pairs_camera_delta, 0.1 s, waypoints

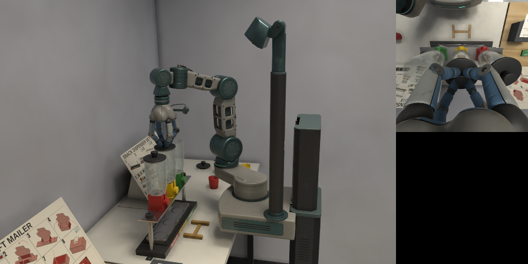R -134 41 1552, 4 96 27, -87 17 -47, 17, tips 0 -18 156, 16 0 156, 0 18 157, -20 0 156. Base. Camera 851, -4 -96 -28

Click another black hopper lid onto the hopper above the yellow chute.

position x=+0 y=+5 z=+2 rotation rx=+0.4 ry=+0.4 rz=+0.6 grip=-14 thumb thumb_x=+0 thumb_y=+17 thumb_z=-9 index index_x=-26 index_y=+0 index_z=-16 middle middle_x=-1 middle_y=-28 middle_z=-18 ring ring_x=+28 ring_y=+0 ring_z=-17 | base forward=+0 left=+0 turn_left=-0.1
